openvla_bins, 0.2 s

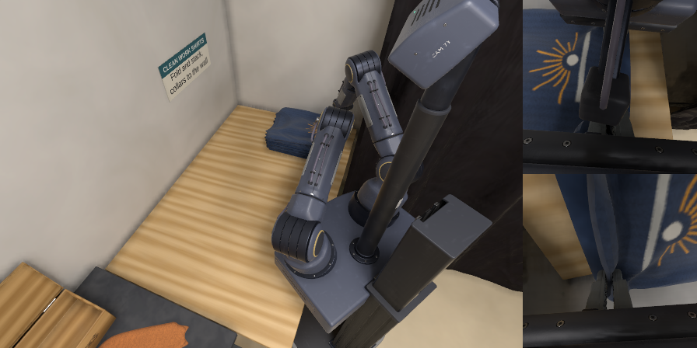R 376 -254 1411, 12 20 97, -92 -35 18, 7. L 325 -164 1332, 20 -3 98, 92 35 -18, 7. Base. Camera 980, -5 -67 -74

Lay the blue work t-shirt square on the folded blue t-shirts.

128 128 128 128 127 128 59 128 128 128 129 128 127 58 128 128 128
